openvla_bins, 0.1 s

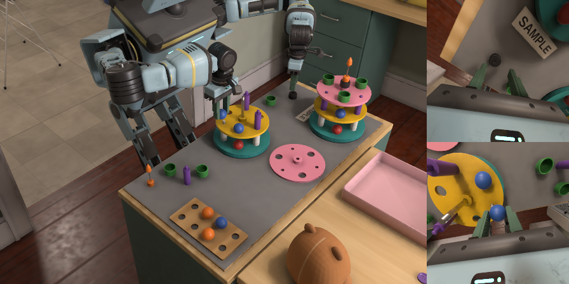R 26 -98 1459, 1 77 64, -69 47 -55, 35. L 313 -228 1721, 1 76 64, -29 62 -73, 46. Base. Camera 1022, -1 -76 -65

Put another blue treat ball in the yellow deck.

133 120 141 128 128 128 76 129 130 132 128 126 126 107 128 128 128
